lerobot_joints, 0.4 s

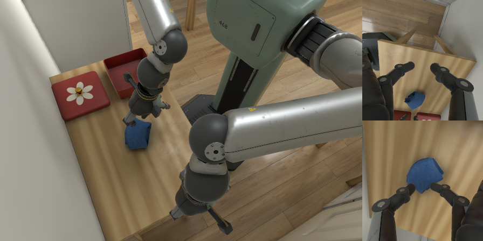R joints 124 4 -117 98 -71 21 -1, 523 -24 104, 16 -16 -98, -99 -3 -15, 26, tips 0 -23 145, 23 103 129, 0 21 146, -23 102 129. L joints 128 32 -130 86 -75 33 -50, 592 273 151, 0 0 -100, 99 -13 0, 28, tips 0 23 145, 23 -99 133, 0 -23 147, -23 -99 133. Torso joints 604. Base. Camera 721 307 784, -38 -31 -87, -73 68 7
{"right_j1.pos": 123.9, "right_j2.pos": 3.6, "right_j3.pos": -116.7, "right_j4.pos": 98.4, "right_j5.pos": -71.4, "right_j6.pos": 21.1, "right_j7.pos": -0.8, "right_grip.pos": 21, "right_thumb_x.pos": 0.0, "right_thumb_y.pos": -22.7, "right_thumb_z.pos": 144.6, "right_index_x.pos": 23.0, "right_index_y.pos": 102.7, "right_index_z.pos": 129.2, "right_middle_x.pos": 0.0, "right_middle_y.pos": 21.3, "right_middle_z.pos": 146.4, "right_ring_x.pos": -23.0, "right_ring_y.pos": 102.0, "right_ring_z.pos": 129.3, "left_j1.pos": 128.3, "left_j2.pos": 31.7, "left_j3.pos": -129.6, "left_j4.pos": 85.9, "left_j5.pos": -75.3, "left_j6.pos": 32.8, "left_j7.pos": -50.1, "left_grip.pos": 22, "left_thumb_x.pos": 0.0, "left_thumb_y.pos": 23.4, "left_thumb_z.pos": 144.8, "left_index_x.pos": 23.0, "left_index_y.pos": -98.7, "left_index_z.pos": 132.6, "left_middle_x.pos": 0.0, "left_middle_y.pos": -22.5, "left_middle_z.pos": 146.8, "left_ring_x.pos": -23.0, "left_ring_y.pos": -98.8, "left_ring_z.pos": 132.6, "t1.pos": 603.9, "forward.pos": 0.0, "left.pos": 0.0, "turn_left.pos": 0.0}

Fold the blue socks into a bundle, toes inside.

{"right_j1.pos": 121.4, "right_j2.pos": 7.5, "right_j3.pos": -114.8, "right_j4.pos": 93.2, "right_j5.pos": -70.6, "right_j6.pos": 26.8, "right_j7.pos": 26.5, "right_grip.pos": 21, "right_thumb_x.pos": 0.0, "right_thumb_y.pos": -22.6, "right_thumb_z.pos": 144.7, "right_index_x.pos": 23.0, "right_index_y.pos": 102.3, "right_index_z.pos": 129.1, "right_middle_x.pos": 0.0, "right_middle_y.pos": 21.7, "right_middle_z.pos": 146.5, "right_ring_x.pos": -23.0, "right_ring_y.pos": 102.3, "right_ring_z.pos": 129.1, "left_j1.pos": 128.2, "left_j2.pos": 31.7, "left_j3.pos": -129.6, "left_j4.pos": 85.9, "left_j5.pos": -75.3, "left_j6.pos": 32.8, "left_j7.pos": -50.0, "left_grip.pos": 22, "left_thumb_x.pos": 0.0, "left_thumb_y.pos": 23.3, "left_thumb_z.pos": 144.8, "left_index_x.pos": 23.0, "left_index_y.pos": -102.4, "left_index_z.pos": 129.0, "left_middle_x.pos": 0.0, "left_middle_y.pos": -22.5, "left_middle_z.pos": 146.9, "left_ring_x.pos": -23.0, "left_ring_y.pos": -102.4, "left_ring_z.pos": 129.0, "t1.pos": 604.4, "forward.pos": 0.0, "left.pos": 0.0, "turn_left.pos": 0.0}
